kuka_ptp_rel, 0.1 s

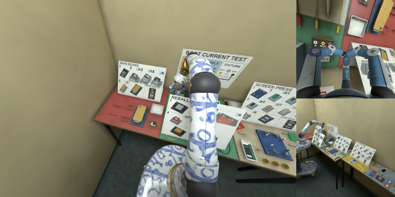R joints -14 43 -13 66 23 84 -75, 575 127 179, -22 23 -95, 30 94 16, 10, tips 0 -16 133, 9 5 130, -11 8 133. Torso joints 528. Base. Camera 14 172 725, 62 17 -77, 27 -96 0

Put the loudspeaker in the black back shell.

PTP_REL {A1 0.08, A2 0.17, A3 0.01, A4 -0.23, A5 0.03, A6 0.11, A7 -0.02}
GRIP(0.0)
SET_base({forward -0.9, left -14.4, turn_left 0.04})
